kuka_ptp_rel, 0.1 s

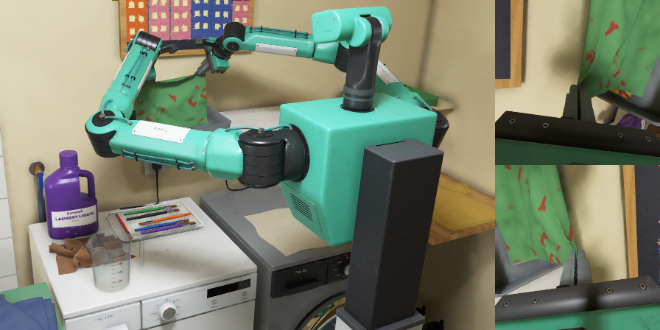R joints 110 8 -96 69 71 -62 -26, 805 63 525, 73 19 -66, 67 0 74, 2. L joints 87 42 -62 84 64 -71 -57, 808 273 511, 73 -18 -66, -67 1 -75, 2. Torso joints 790. Base. Camera -997 898 991, 80 -46 -38, -48 -88 5

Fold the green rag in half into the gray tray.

R: PTP_REL {A1 -0.44, A2 -0.17, A3 -0.30, A4 -0.34, A5 -0.85, A6 0.68, A7 0.18}
R: GRIP(4.1)
L: PTP_REL {A1 -0.24, A2 -0.28, A3 -0.05, A4 -0.82, A5 -0.08, A6 0.52, A7 -0.51}
L: GRIP(0.0)
